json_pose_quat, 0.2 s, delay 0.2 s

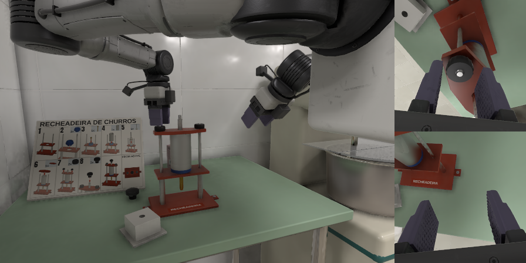R 399 24 1106, 69 18 -70, 26 -97 0, 60. L 548 274 1099, 0 0 -100, 82 -58 0, 41. Base. Camera -161 387 1174, 94 -31 -15, -32 -95 -1
{"right": {"position": [0.399, 0.024, 1.106], "rotation": [0.050, -0.915, -0.122, -0.381], "gripper": 0.060}, "left": {"position": [0.548, 0.274, 1.099], "rotation": [0.000, 0.888, 0.459, -0.001], "gripper": 0.041}, "base": [0.000, 0.000, 0.000]}

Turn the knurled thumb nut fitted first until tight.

{"left": {"position": [0.548, 0.228, 1.142], "rotation": [-0.003, 0.846, 0.533, -0.001]}}
